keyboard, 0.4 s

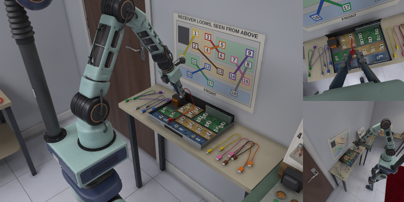R 98 778 1268, 32 90 29, 66 0 -75, 18. Base. Camera 991, -3 55 84, 100 6 0

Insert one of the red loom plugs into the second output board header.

> d71 f55 w2 i9 l10 x18
